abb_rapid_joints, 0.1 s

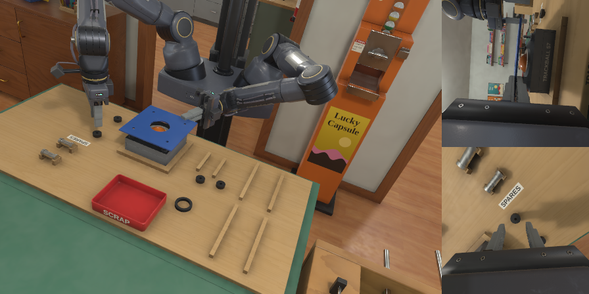R joints 36 49 51 83 -59 75 -99, 536 -278 79, 0 0 -100, -80 -61 0, 40. L joints 15 77 31 131 -25 -87 34, 452 -41 96, 85 -52 0, 0 0 -100, 3. Torso joints 537. Base. Camera 1283 116 634, -81 -3 -59, -17 97 18
T_ROB_R: MoveAbsJ [35.6,49.0,50.7,83.4,-58.9,74.9,-99.5], vmax, fine, tool0;
T_ROB_R: g_MoveTo 40.0;
T_ROB_L: MoveAbsJ [14.6,77.0,31.0,131.3,-25.0,-86.9,33.8], vmax, fine, tool0;
T_ROB_L: g_MoveTo 3.5;
Set_torso [537.3];
Set_base [0.0,0.0,0.0];

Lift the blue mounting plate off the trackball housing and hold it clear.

T_ROB_R: MoveAbsJ [33.5,46.7,50.3,84.9,-56.8,74.9,-90.1], vmax, fine, tool0;
T_ROB_L: MoveAbsJ [20.0,72.6,28.4,133.0,-29.8,-83.5,37.3], vmax, fine, tool0;
T_ROB_L: g_MoveTo 0.0;
